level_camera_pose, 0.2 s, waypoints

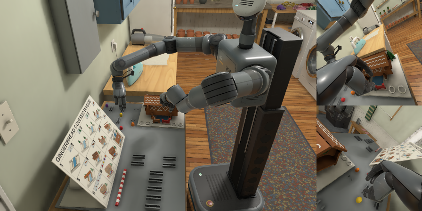R -212 758 1120, 0 100 -1, 12 -1 -99, 24, tips 17 27 123, 25 67 125, 6 67 124, -13 40 67. L 53 708 1018, 2 98 19, 37 17 -91, 6, tips 16 -30 123, 25 -63 125, 6 -43 74, -13 -40 67. Base. Camera 1638, 0 56 83, 100 1 0
R447690530500600499512499401024t500500500i500500500m500500500r500500500 L513677505502598519537517409006t500500500i500500500m500500500r500500500 B500500500

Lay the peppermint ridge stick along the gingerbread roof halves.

R447690530500600499512499401023 L513677505502598519537517409027t500518503i502480503m500500499
